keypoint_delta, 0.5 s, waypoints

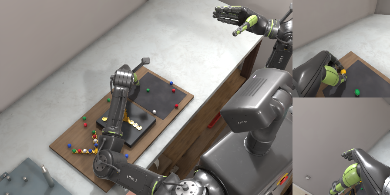R 262 735 913, -92 -6 -39, -39 -7 92, 96, tips 15 -12 123, 21 106 124, 4 106 125, -13 107 122, -28 104 102. L -45 1065 944, 40 89 23, 51 -1 -86, 5, tips 16 -33 124, 16 -61 125, 6 -44 71, -10 -40 63, -21 -39 57. Camera 1093, 0 78 63, 100 0 0

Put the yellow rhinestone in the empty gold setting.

R500500500 L495486497501501494509500488t500493498i501506498m500500495r500500495l500499497
